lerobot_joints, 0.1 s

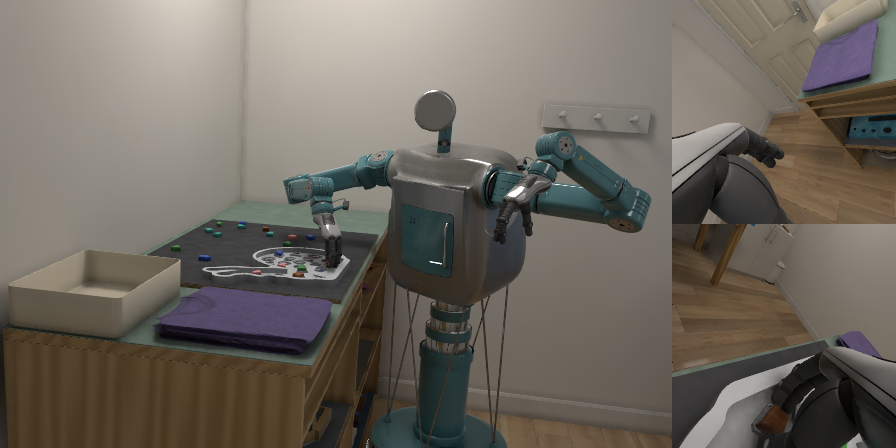R joints 65 58 -60 134 72 -65 6, 398 -137 883, 0 0 -100, 44 90 0, 32, tips 15 23 124, 24 69 125, 7 69 125. L joints 115 104 -68 126 94 -87 23, 369 441 1080, 0 0 -100, -100 0 0, 96, tips 15 12 123, 21 -106 124, 4 -106 125. Torso joints 229. Base. Camera 1706 1303 1406, -66 -72 -21, -74 67 5
{"right_j1.pos": 64.7, "right_j2.pos": 58.3, "right_j3.pos": -59.5, "right_j4.pos": 134.1, "right_j5.pos": 71.8, "right_j6.pos": -64.7, "right_j7.pos": 6.3, "right_grip.pos": 33, "right_thumb_x.pos": 14.8, "right_thumb_y.pos": 22.7, "right_thumb_z.pos": 124.4, "right_index_x.pos": 24.1, "right_index_y.pos": 69.2, "right_index_z.pos": 125.4, "right_middle_x.pos": 6.7, "right_middle_y.pos": 69.3, "right_middle_z.pos": 124.7, "left_j1.pos": 115.1, "left_j2.pos": 103.8, "left_j3.pos": -67.7, "left_j4.pos": 126.2, "left_j5.pos": 94.2, "left_j6.pos": -86.6, "left_j7.pos": 23.4, "left_grip.pos": 100, "left_thumb_x.pos": 15.2, "left_thumb_y.pos": 12.0, "left_thumb_z.pos": 123.1, "left_index_x.pos": 21.2, "left_index_y.pos": -105.7, "left_index_z.pos": 124.2, "left_middle_x.pos": 4.1, "left_middle_y.pos": -106.2, "left_middle_z.pos": 125.3, "t1.pos": 228.6, "forward.pos": 0.0, "left.pos": 0.0, "turn_left.pos": 0.0}

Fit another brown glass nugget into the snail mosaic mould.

{"right_j1.pos": 65.0, "right_j2.pos": 58.3, "right_j3.pos": -59.4, "right_j4.pos": 134.2, "right_j5.pos": 72.1, "right_j6.pos": -64.9, "right_j7.pos": 6.4, "right_grip.pos": 35, "right_thumb_x.pos": 14.9, "right_thumb_y.pos": 22.2, "right_thumb_z.pos": 124.4, "right_index_x.pos": 24.1, "right_index_y.pos": 72.2, "right_index_z.pos": 125.4, "right_middle_x.pos": 6.7, "right_middle_y.pos": 72.3, "right_middle_z.pos": 124.7, "left_j1.pos": 115.1, "left_j2.pos": 103.8, "left_j3.pos": -67.7, "left_j4.pos": 126.2, "left_j5.pos": 94.2, "left_j6.pos": -86.6, "left_j7.pos": 23.4, "left_grip.pos": 100, "left_thumb_x.pos": 15.2, "left_thumb_y.pos": 12.0, "left_thumb_z.pos": 123.1, "left_index_x.pos": 21.2, "left_index_y.pos": -105.7, "left_index_z.pos": 124.2, "left_middle_x.pos": 4.1, "left_middle_y.pos": -106.2, "left_middle_z.pos": 125.3, "t1.pos": 228.6, "forward.pos": 0.1, "left.pos": 0.1, "turn_left.pos": 0.0}
